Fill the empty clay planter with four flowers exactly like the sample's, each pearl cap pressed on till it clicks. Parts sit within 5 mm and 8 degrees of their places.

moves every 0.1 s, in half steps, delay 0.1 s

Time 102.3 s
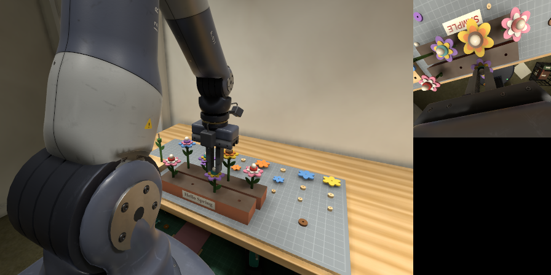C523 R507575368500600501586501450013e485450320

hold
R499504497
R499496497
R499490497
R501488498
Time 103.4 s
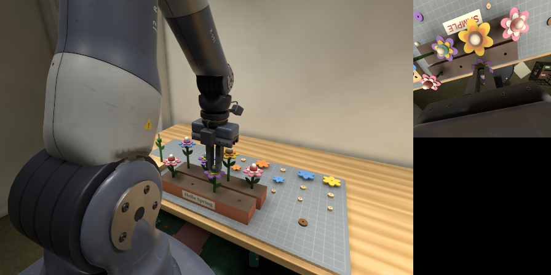C523 R507574368500600500586500450013e485449320

hold
hold
hold
hold
R501480498
R497462501500500500508
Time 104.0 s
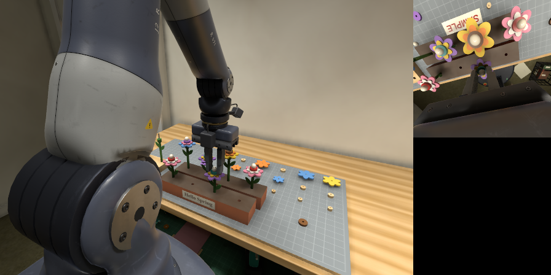C523 R506575368500600500586500450022e485450321

R481452519
R463452541
R447460558
R434470569
R430478574
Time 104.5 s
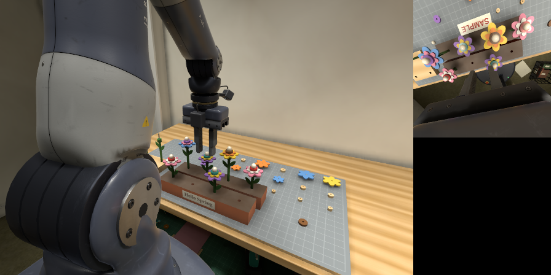C523 R499563376500600500586500450030e480448317

R431484575
R431488575
R430492574
R430496574
R431500575
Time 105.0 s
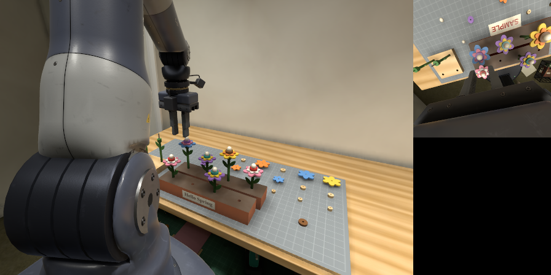C523 R479559396500600500586500450030e475452328

R435504572
R440508563
R450512553
R463516541
R475520525
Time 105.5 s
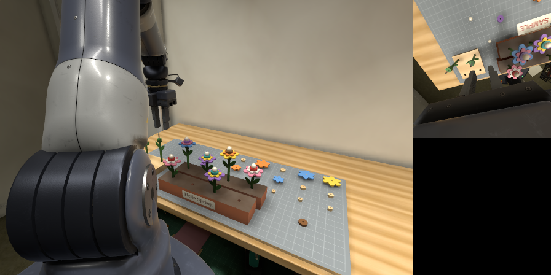C523 R462561415500600500586500450030e468459343

R486520513
R495510504
R500502500
hold
hold
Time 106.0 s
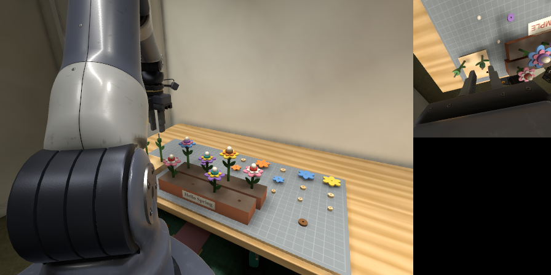C523 R458565419500600500586500450030e466463348

hold
hold
hold
R502496496
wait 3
R503514499
R503528499
R502536496
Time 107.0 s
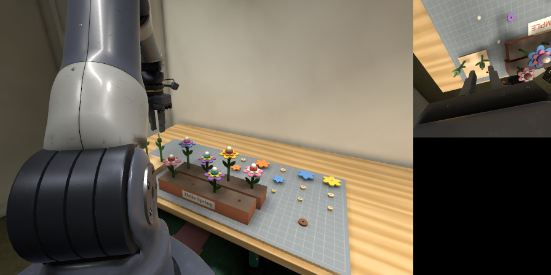C523 R458566419500600500586500450030e467463348

R502536496
R501530498
R501520498
hold
hold
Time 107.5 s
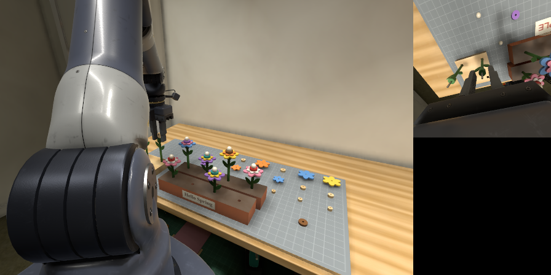C523 R458574419500600500586500450030e466466352

R501498498
R501500498500500500479
hold
hold
hold
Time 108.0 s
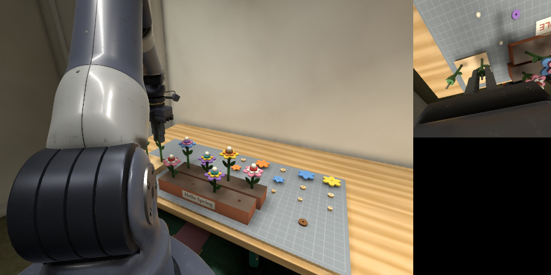C523 R458575419500600500586500450015e466466352

hold
hold
R501498498500500500504
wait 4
R502478496
R502456496
R503434495
R507418490
